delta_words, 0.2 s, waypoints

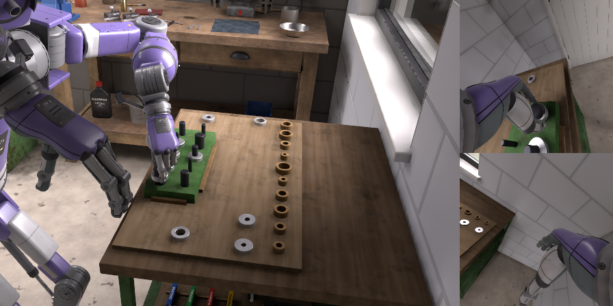R -178 365 498, 0 100 0, 97 0 -22, 96, tips 15 -12 123, 21 106 124, 4 106 125, -13 107 122. L -142 622 932, 0 100 0, -38 0 93, 21, tips 15 -21 124, 15 -71 126, 7 -45 63, -10 -43 56. Base. Camera 690, 2 51 86, 100 -4 0

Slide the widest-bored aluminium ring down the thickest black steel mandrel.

L down 12 tipaway 0 open 1t500501500i500499500m500500500r500500500
